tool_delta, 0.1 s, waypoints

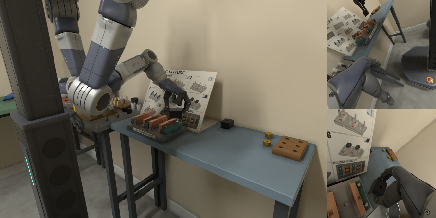R 45 251 793, 0 100 -1, 99 0 -16, 48, tips 15 14 124, 24 77 125, 7 77 126, -10 42 56, -22 42 51. L -479 366 887, 0 100 0, -100 0 -1, 96, tips 15 12 123, 21 -106 124, 4 -106 125, -13 -107 122, -28 -104 102. Base. Camera 1203, -1 30 96, 100 4 0

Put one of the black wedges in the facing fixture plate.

R518476500500501483485t502528494i499485497m499484495r500500500l501500501 L500500500500500500500 B500500500
